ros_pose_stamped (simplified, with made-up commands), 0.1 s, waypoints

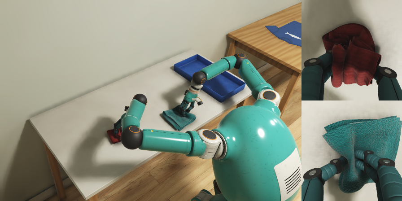R 431 4 823, 1 30 -95, 0 95 30, 10, tips 0 -15 143, 12 12 146, -12 12 146. L 519 388 823, 18 38 -91, -38 -82 -42, 17, tips 0 14 146, 12 -19 148, -12 -20 148. Base. Camera -370 977 1976, 57 -50 -65, -63 -78 5
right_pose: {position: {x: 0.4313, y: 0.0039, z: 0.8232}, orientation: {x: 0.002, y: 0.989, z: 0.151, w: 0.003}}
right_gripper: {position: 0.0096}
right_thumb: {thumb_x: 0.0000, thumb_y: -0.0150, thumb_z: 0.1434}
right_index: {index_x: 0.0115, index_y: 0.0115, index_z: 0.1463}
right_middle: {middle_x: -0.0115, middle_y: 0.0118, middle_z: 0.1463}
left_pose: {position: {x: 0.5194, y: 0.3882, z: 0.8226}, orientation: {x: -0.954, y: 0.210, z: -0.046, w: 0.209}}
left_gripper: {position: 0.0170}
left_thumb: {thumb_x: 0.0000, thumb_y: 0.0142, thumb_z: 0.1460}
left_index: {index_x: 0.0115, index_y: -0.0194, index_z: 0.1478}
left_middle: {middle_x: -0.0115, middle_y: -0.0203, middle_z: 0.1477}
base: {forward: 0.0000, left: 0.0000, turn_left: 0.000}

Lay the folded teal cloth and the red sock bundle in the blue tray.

right_pose: {position: {x: 0.4312, y: 0.0037, z: 0.8213}, orientation: {x: 0.003, y: 0.990, z: 0.140, w: 0.001}}
right_gripper: {position: 0.0000}
right_thumb: {thumb_x: 0.0000, thumb_y: 0.0082, thumb_z: 0.1307}
right_index: {index_x: 0.0115, index_y: -0.0102, index_z: 0.1354}
right_middle: {middle_x: -0.0115, middle_y: -0.0106, middle_z: 0.1353}
left_pose: {position: {x: 0.5191, y: 0.3909, z: 0.8224}, orientation: {x: -0.956, y: 0.209, z: -0.041, w: 0.204}}
left_gripper: {position: 0.0000}
left_thumb: {thumb_x: 0.0000, thumb_y: -0.0036, thumb_z: 0.1366}
left_index: {index_x: 0.0115, index_y: -0.0017, index_z: 0.1407}
left_middle: {middle_x: -0.0115, middle_y: -0.0028, middle_z: 0.1408}
base: {forward: 0.0004, left: 0.0004, turn_left: 0.000}
